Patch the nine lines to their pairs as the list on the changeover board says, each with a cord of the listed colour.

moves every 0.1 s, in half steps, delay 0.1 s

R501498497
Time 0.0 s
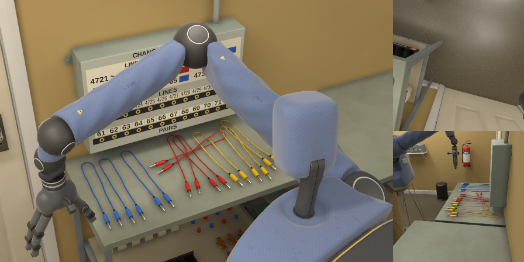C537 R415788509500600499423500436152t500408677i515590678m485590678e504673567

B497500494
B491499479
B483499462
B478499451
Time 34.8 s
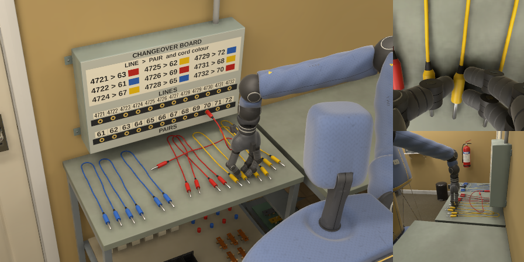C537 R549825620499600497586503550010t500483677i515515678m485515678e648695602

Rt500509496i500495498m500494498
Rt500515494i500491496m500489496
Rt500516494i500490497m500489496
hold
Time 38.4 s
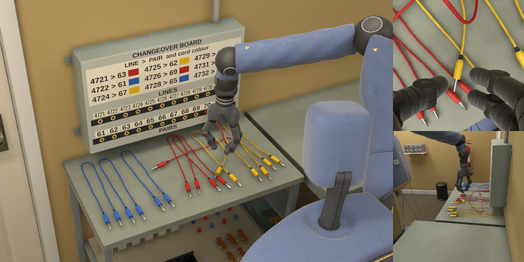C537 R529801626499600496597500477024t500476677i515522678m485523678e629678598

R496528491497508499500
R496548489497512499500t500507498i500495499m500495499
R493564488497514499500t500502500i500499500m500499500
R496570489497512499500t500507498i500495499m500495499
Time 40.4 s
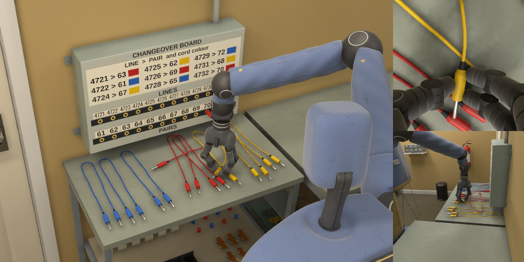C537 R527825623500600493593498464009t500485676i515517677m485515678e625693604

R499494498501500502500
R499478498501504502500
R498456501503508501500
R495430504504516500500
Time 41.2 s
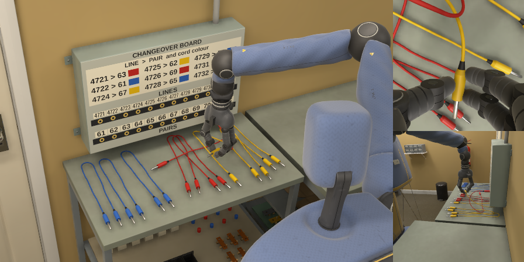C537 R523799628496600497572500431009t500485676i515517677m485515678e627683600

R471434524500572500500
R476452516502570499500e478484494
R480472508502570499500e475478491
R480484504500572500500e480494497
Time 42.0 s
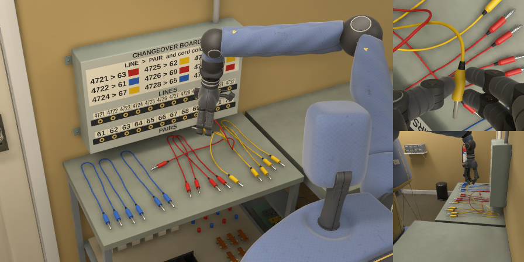C537 R514788634496600501470500405009t500485676i515517678m485515678e619677598

R477502511502572499500e469520508
R472512526500570500500e459516505
R466528546500564500500e444512501
R464536555503554501500e438526505
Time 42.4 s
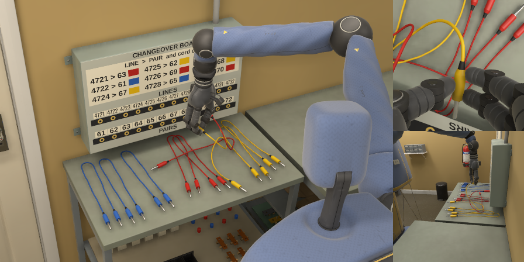C537 R508791641497600503426500433009t500485676i515517678m485515678e610680599

R471530546503536501500
R483520533503520501500
R493508516
hold
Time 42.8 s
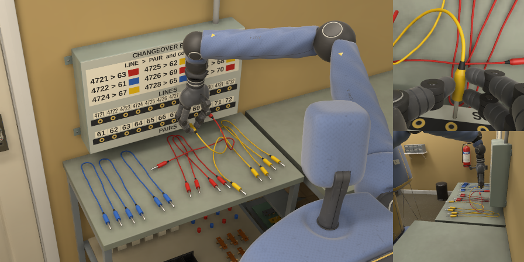C537 R504797649498600504414500448009t500485676i515517678m485515678e603685600

hold
R499496496500500500500
hold
R497498499
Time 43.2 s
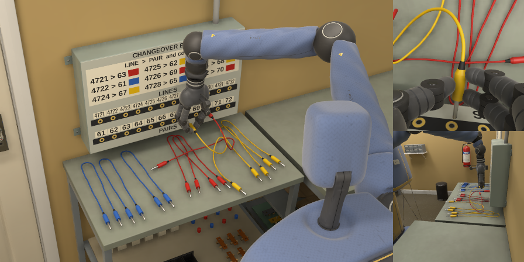C537 R503797649498600504415500448009t500485676i515517678m485515678e603685600

R497498503
R495498509500502500500
R493498509
R494498511
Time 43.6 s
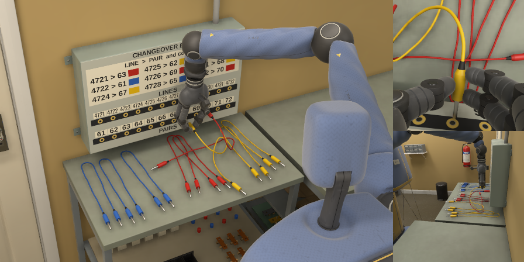C537 R502797651498600504414500449009t500485676i515517678m485515678e601685600

R494494511
R495490509
R495488509
R492490507
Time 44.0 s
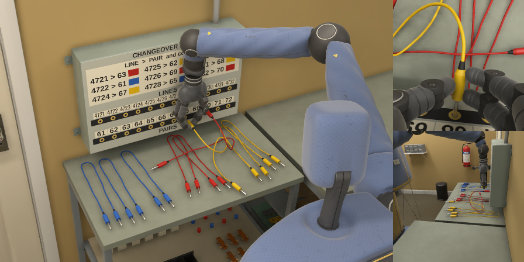C537 R501796654498600504414500449009t500485676i515517677m485515678e599685600

R490492508
R493496509t500509496i500494498m500490496
R496502506t500502500i500498500m500497499
R497504503t500498501i500502501m500500501
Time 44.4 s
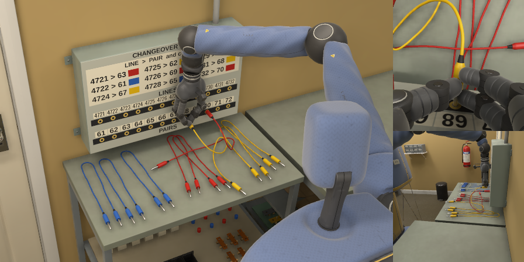C537 R500795656498600504414500449000t500493673i515510675m485509676e596685600

Rt500497502i500503502m500501501
Ri500502501
hold
R499500496t500495502i500503501m500503501
R499498496t500489502i500507501m500509501
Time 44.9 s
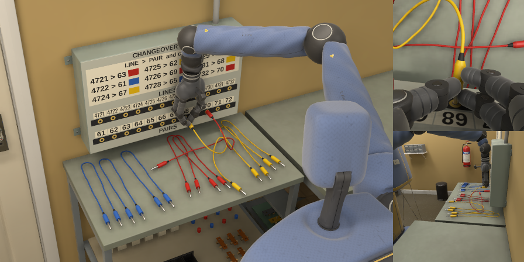C537 R500795656498600504414500449000t500492674i515512677m485510677e596685600

Rt500485503i500510501m500512501
R499496498t500487502
R501486497
R501480493t500498500
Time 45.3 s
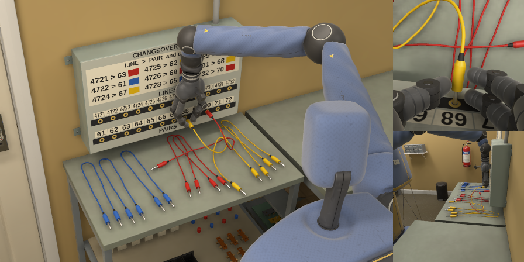C537 R500795656498600504414500449022t500477677i515521678m485521678e596685599

R508488482m500501500
R513500473
R512502480
Re496500500
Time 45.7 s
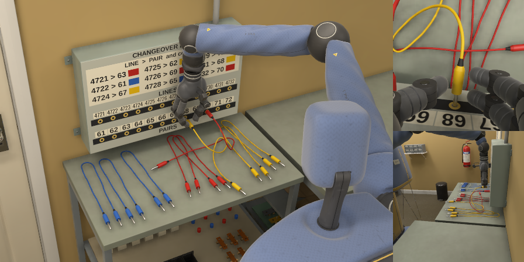C537 R502793653497600504414500449024t500476677i515522678m485522678e600684600

hold
hold
R499508496509500505500
R500518494520498512500t500501500i500499500m500499500
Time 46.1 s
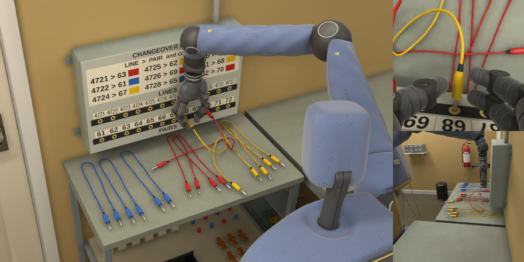C537 R502794653497600505414500449024t500476677i515522678m485522678e602684600

R504522494523498515500
R500518496520498513500
R498510494512498508500
hold
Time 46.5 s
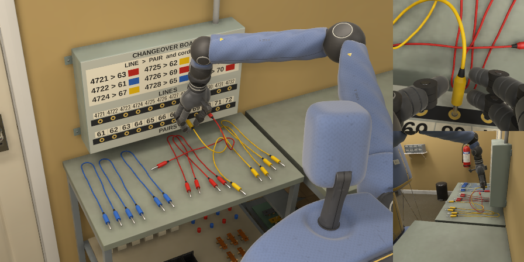C537 R502799653488597520415500448022t500477676i515522678m485521678e612686602

hold
Rt500504500i500496500m500496500
Rt500505500i500495500m500495500
Rt500505500i500495500m500495500
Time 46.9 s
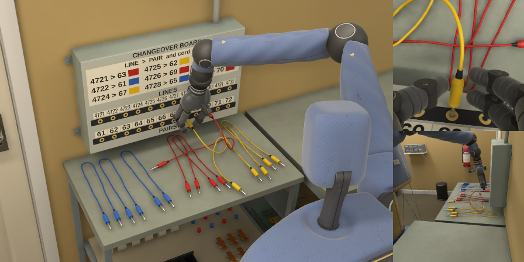C537 R501799653488597520415500447019t500479676i515520678m485520678e613686602

Rt500505500i500495500m500495500
Rt500505500i500495500m500495500
Rt500499500i500495500m500498500
Rt500507497i500495498m500494498
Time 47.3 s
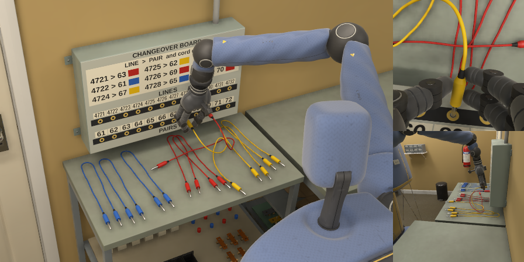C537 R502799653487597520415500447010t500483677i515515679m485515679e613686602

Rt500523489i500484492m500483492
R499498498t500536479i500475486m500473486
Rt500538477i500472485m500471484
Rm500470485
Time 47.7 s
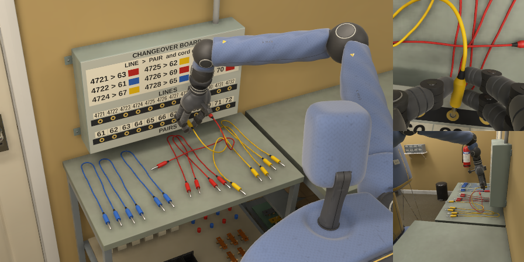C537 R502799653488597520415500447006t500485675i515513677m485514677e613686602

Rt500535479i500472486
Rm500470484
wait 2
R501492497494494496500
R501488502488488492500
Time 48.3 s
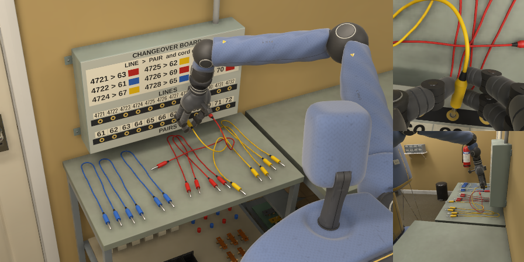C537 R502799653488597520415500447005t500486675i515513677m485514677e612686601

R498490505491492493500
R496496506
R495496509
R494496511
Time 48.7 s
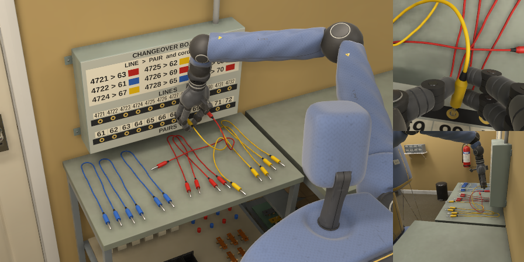C537 R502798654491599514418500443005t500486675i515513677m485514677e608686601

R492498512
R492496512
R490494513
R489496515
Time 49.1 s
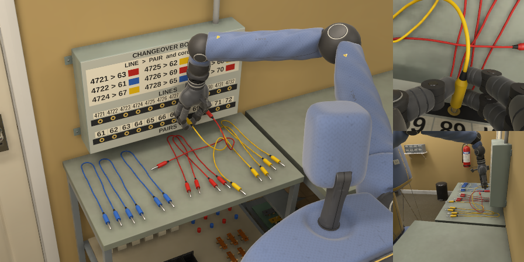C537 R501798655491599513418500443005t500486675i515513677m485514677e606686601

R488496518
R490494517
Re487500499
R495494504
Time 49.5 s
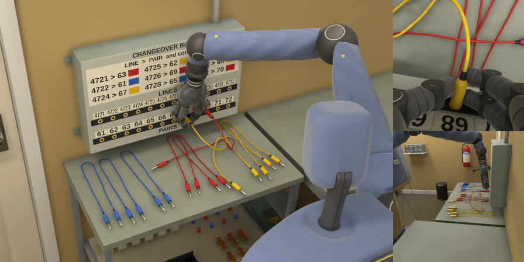C537 R500798658491599513418500443005t500486675i515513677m485514677e604686601

R495494504
hold
R495494504500500500500t500527485i500478489m500477489
R496494501t500510496i500492497m500492497
R497494499t500499500i500501500m500501500
Rt500498500i500502500m500502500
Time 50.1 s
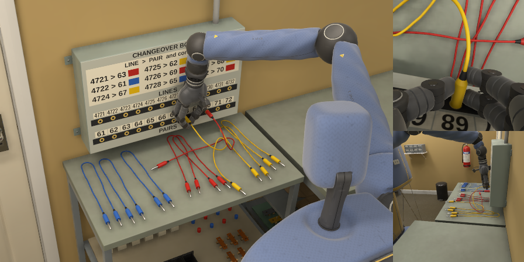C537 R500798658491599513418500442006t500486675i515514678m485515678e605686601

Rt500497500i500503500m500503500
Rt500497500i500503500m500503500
hold
hold
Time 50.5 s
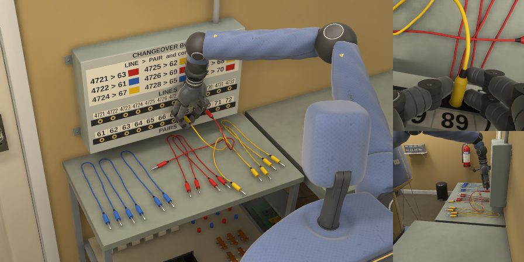C537 R499798658491599513418500443014t500482675i515518678m485518678e604686601

R500494496i500502500m500501500
R503482490t500498501m500501500
R509466479497496499500i500502500m500501500
R522454453494482496500t500497501m500501500
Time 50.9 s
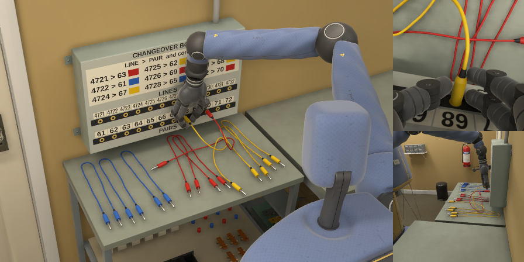C537 R500795657491599513418500442017t500480676i515520678m485520678e606684600

R534452428493468492500t500496501i500503500m500503500e533462487
R538464412494450491500i500502500e533460485
R530478406494436491500t500498500m500502500e529466486
R511492418495428493500e509476490
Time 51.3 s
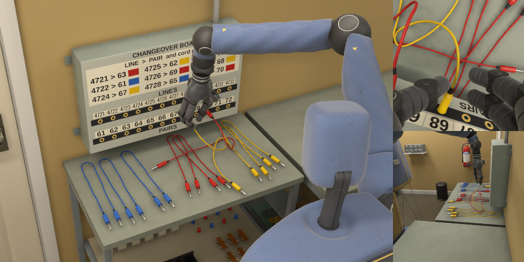C537 R507787641492599507439501421023t500477677i515522678m485522678e615674597

R492498432496426495500e489478489
R482504443496426495500
R474504450499426496500
R473504453499426498500
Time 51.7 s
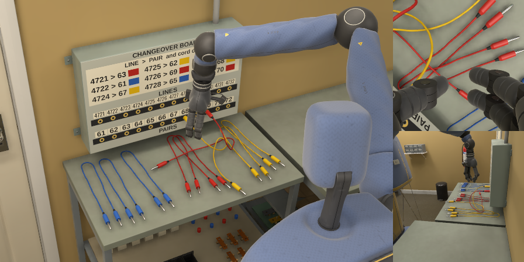C537 R505787627494600501492501400024t500476676i515522678m485523678e611669594

R473504453499426498500e467484487
R474504452499426498500e464480484
R473502453500426500500e462482485
R473502453500426500500e467494492
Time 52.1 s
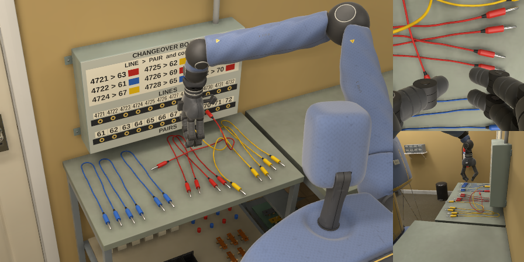C537 R499789617495600498547500412024t500476676i515522678m485523678e604664590

R471504454500426500500e468512502
R471506454500428500500
R473506455499428498500
R473502453499426498500
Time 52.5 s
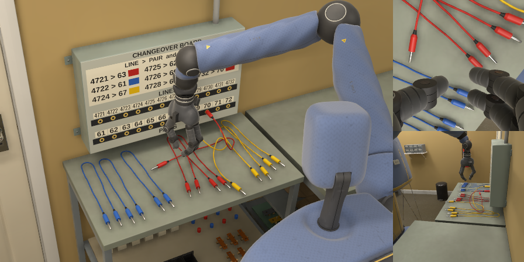C537 R493790607497600496587500451024t500476676i515522678m485523678e596663588

R472504451500426500500
R473512453501428502500
R473518453500428500500e461512498
R474526456500432500500
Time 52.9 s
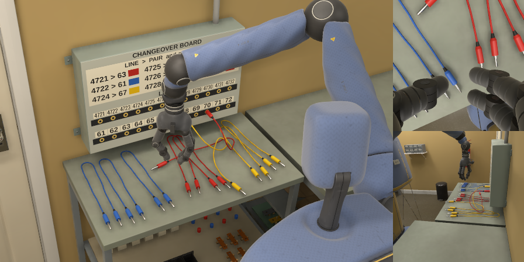C537 R487793597500600496600500506024t500476676i515522678m485523678e587661585

R475536458500438500500
R480532467500452500500
R487522477500470500500
R496512489500486500500
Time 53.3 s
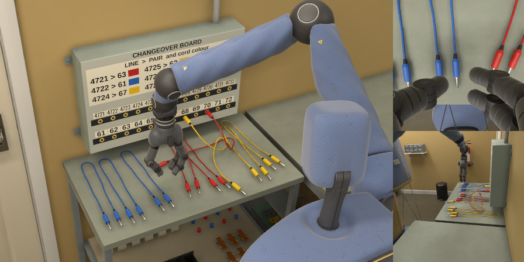C537 R482800589502600496589500546024t500476676i515522678m485523678e578662583

hold
hold
hold
R499510496t500502500i500498500m500497500
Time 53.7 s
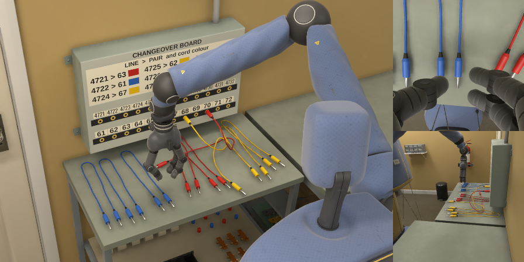C537 R482801589503600496587500549024t500476676i515522678m485523678e578662583

R500528494502500499500t500504499i500497499m500497499
R501550493504498499500t500502500i500498500m500498500e485540517
R503566492504496499500t500504499i500496499m500497499e489566532
R504572494t500499500i500501500m500501500e487568533
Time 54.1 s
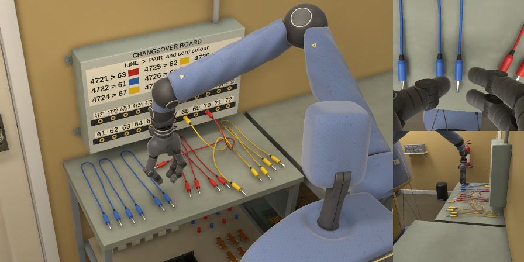C537 R482810588503600498586498550019t500479676i515520678m485520678e576671587

R502566495503498501500t500499500i500501500m500500501e483552522
R500548494t500499501i500501501
R498530494502500499500
R499520496
